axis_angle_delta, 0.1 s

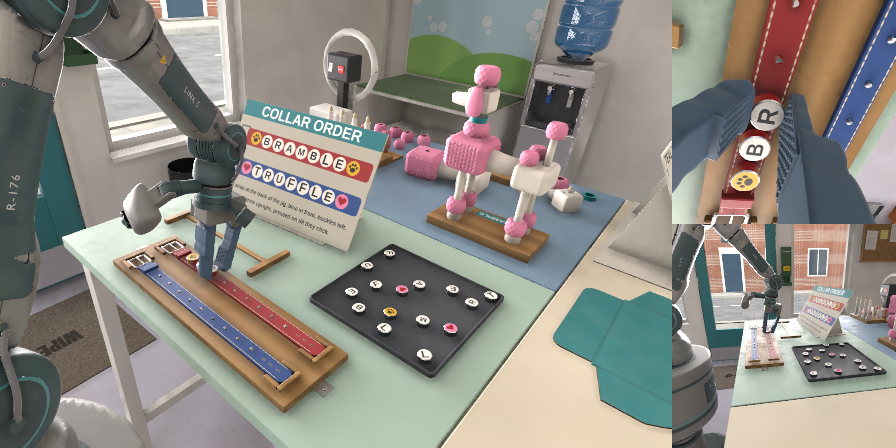R 419 182 859, -19 0 -98, -98 -1 19, 22. Base. Camera 44 -446 1370, 66 56 -50, 66 -75 4

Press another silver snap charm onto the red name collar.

position: 0.0 0.0 -0.7; rotation: 0.18 0.48 -0.86 0.2; gripper: 1.2
base: 0.0 0.0 0.0
